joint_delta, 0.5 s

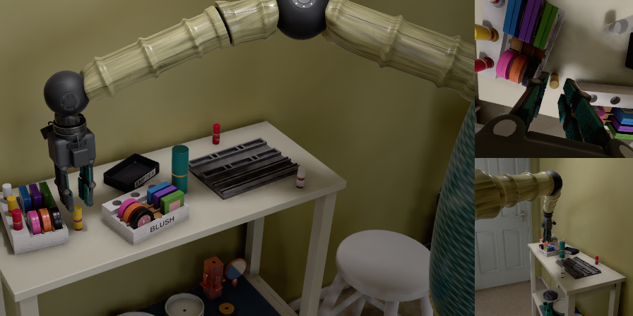R joints 105 -10 51 53 132 70 75, 870 233 84, -5 2 -100, -44 -90 0, 28. Torso joints 607. Base. Camera -4 1143 953, 41 -75 -52, -85 -52 6

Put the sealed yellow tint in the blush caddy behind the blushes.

R495493478516478465543500 B500500500
